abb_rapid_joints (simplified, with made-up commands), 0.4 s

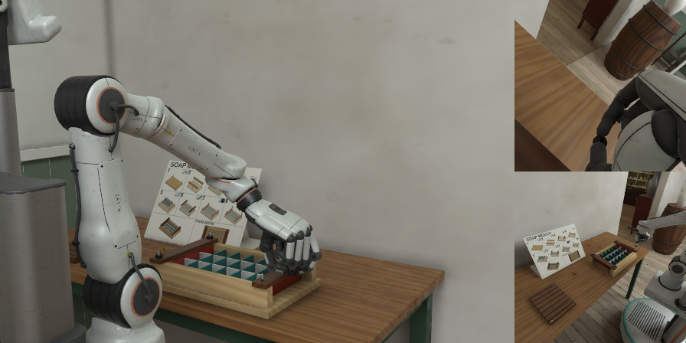R joints 1 -14 134 -68 69 85, 447 -151 103, 5 -7 -100, 19 -98 8, 4, tips 24 48 154, 26 82 157, 9 64 89, -14 60 79, -31 60 73. Torso joints 400. Base. Camera -652 -774 558, 83 54 -16, 54 -84 -2
MoveAbsJ [1.0,-13.7,133.8,-67.8,69.3,85.4], v10, fine, tool0;
g_MoveTo 3.5;
Set_thumb [24.5,48.4,154.3];
Set_index [26.0,82.3,156.6];
Set_middle [9.3,64.2,89.0];
Set_ring [-14.0,60.0,79.5];
Set_little [-31.2,59.9,72.6];
Set_torso [400.3];
Set_base [0.0,0.0,0.0];

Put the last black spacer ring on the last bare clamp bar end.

MoveAbsJ [-10.3,-17.5,133.7,-69.5,83.8,86.7], v200, fine, tool0;
g_MoveTo 0.0;
Set_thumb [25.5,58.1,149.8];
Set_index [27.6,72.6,151.9];
Set_middle [9.3,64.2,88.9];
Set_ring [-14.2,60.4,79.0];
Set_little [-30.7,59.9,72.6];
Set_base [0.0,-0.1,0.0];
